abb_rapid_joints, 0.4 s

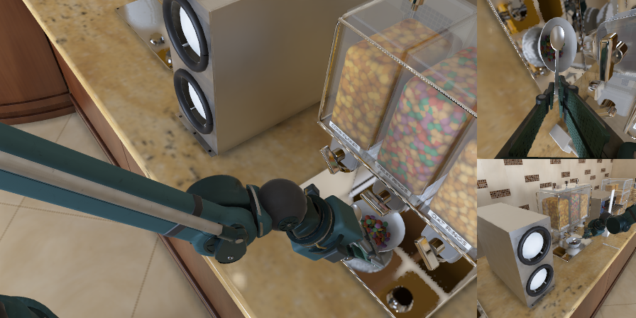R joints 20 9 138 -6 49 97, 734 -289 117, 58 -30 -76, 69 -31 65, 9. Torso joints 81. Camera 285 -474 954, 35 51 -79, 82 -57 0
MoveAbsJ [20.4,9.5,138.1,-6.3,49.4,97.0], vmax, fine, tool0;
g_MoveTo 9.1;
Set_torso [80.8];

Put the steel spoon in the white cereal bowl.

MoveAbsJ [20.5,10.1,139.2,-6.6,47.0,96.6], vmax, fine, tool0;
g_MoveTo 0.0;
